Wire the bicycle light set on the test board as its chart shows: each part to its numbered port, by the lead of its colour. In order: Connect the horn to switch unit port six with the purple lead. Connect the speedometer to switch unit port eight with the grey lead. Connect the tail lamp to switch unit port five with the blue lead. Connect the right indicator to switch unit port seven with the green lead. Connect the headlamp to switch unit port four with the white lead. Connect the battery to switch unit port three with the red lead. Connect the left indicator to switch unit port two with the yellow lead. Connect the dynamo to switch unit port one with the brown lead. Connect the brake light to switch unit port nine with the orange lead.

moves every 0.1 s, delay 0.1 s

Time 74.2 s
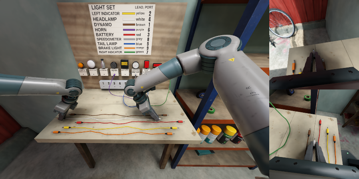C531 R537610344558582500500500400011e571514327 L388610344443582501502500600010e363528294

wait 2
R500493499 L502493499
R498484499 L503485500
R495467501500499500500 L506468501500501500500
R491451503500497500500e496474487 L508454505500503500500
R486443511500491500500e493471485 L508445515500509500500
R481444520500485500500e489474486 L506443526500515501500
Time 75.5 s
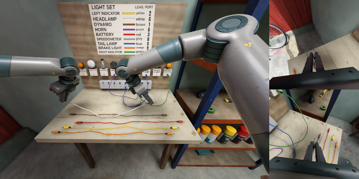C531 R526587356555582517530500405011e567503321 L391586360446582517531501595010e366517291

R470494533501473500500 L507483543501527500500
R468494532501473500500 L509484542501527501500
R466494530500473500500 L511484541501526501500
R464494528500474500500 L513484540501526500500
R462494527500474500500 L515484538501526500500
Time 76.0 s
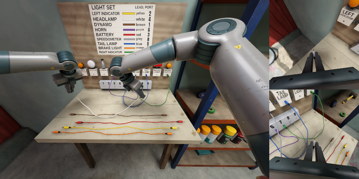C531 R514585369546582535562499421010e562504322 L393580378455582535563501578010e366517291

R460494525501473501500 L517484536501527500500
R459494523501473501500 L518484534501527500500e502500502
R457494521501473501500 L520484532501527500500
R456494519501474501500e486506502 L521484529501526500500
R454494517500474500500e486506502 L522484527501526500500
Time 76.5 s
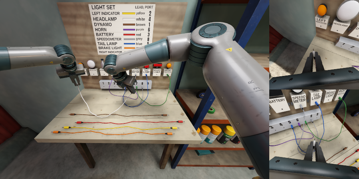C531 R497583379530582549586500448010e557506323 L400574392471582549586500550010e367517292

R453494515501474500500e486507503 L523484526501526500500
R452495514500473501500e487509504 L525485525501526500500
R452498514501473501500 L525487527501526500500
R454507522500475501500 L524492536500524500500
R459518532501478501500 L522497546500522500500
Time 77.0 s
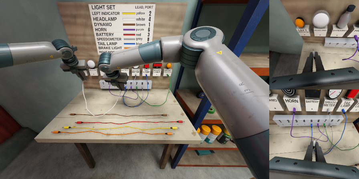C531 R478581385511582556598500482010e552509324 L409569403490582556599500517010e368518294

R470530543501484501500 L517502545501516500500
R483537550501490501500 L511505537
R493538555 L506503522501504500500
R499534556
R501525548
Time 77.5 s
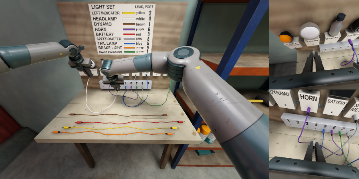C531 R468594403500582557600500499010e545522329 L414570417500582557600500500010e375522302

R502516536501500500500
R502508520
hold
hold
hold
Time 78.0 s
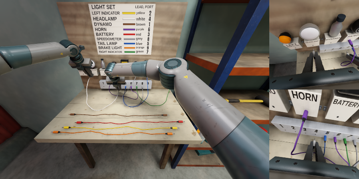C531 R468599415500582557600500500010e540532331 L414570418500582557600500500010e375522303

hold
R501499503 L501499502
R501499507 L501499506
R501499511 L501499511
R501499514 L501499514
R502498515 L501498514501500500500
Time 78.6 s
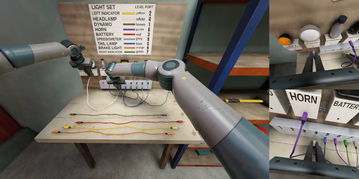C531 R468600417501582557600500499010e539533331 L414571420500582557600500500010e377522305

R502498514 L501498513
R502498509 L501498509
R501499506
L501498504
hold
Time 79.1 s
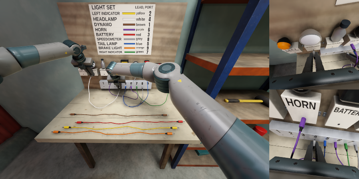C531 R469599422501582557600500499010e535536331 L414571424500582557600500499010e380523308

hold
hold
R501499505 L501498504
R501499508 L501498507
R501499511 L501498510
R501499512 L501499512
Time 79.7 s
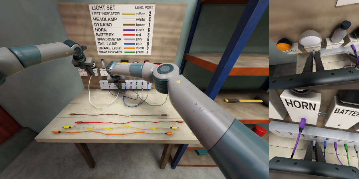C531 R468600423501583556600500499010e534537331 L414571426500583556600500500010e381523309

R501499512 L501499511
hold
hold
hold
hold
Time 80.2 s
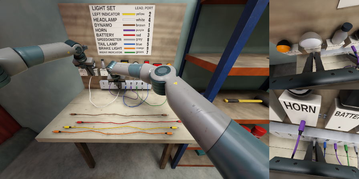C530 R468599425501583555600499499010e532539332 L414571428500583556600500500010e383524312

R501500504 L501499503
R501500501 L501499500
R501500499 L501499498
R501500498 L501499497
hold
R501499498
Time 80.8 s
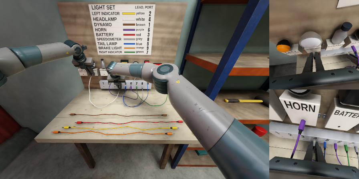C531 R468599423501582557600500499010e534537331 L414571426500582557600500500010e381524309

hold
hold
hold
R501499498500500500512 L501498498500500500512
hold
hold
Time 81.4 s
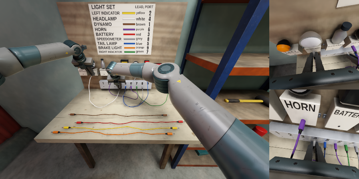C531 R469599423501582557600500499012e535536331 L414571426500582558600500500019e381523308

hold
R502497496 L501497496
R502493490 L501494490e498495497
R502485478 L500486477500499500500
R501475462 L499477459500497500500
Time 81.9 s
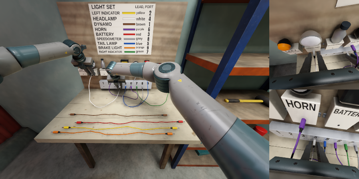C531 R469599421501582557600500499022e535536330 L414570424500582557600500500022e380523307

R501466448 L498475447500492500500
R500460440 L495481442500485500500
R507460437500502500500 L494492448499480500500
R517463437499506500500 L493503458499476500500
R533469442499511500500 L493511466499475500500e501490494
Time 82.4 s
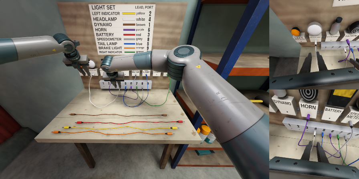C531 R469586402501581558600500498022e545521329 L412563406491582557599500516022e372517297

R550479451499518500500e531465487 L494515468499474500500
R563489461499522500500 L495516467500474500500
R570498471499525500500 L495516465500474500500
R572503476499527500500 L496517463500474500500
R572506478499527500500 L497517462499474500500
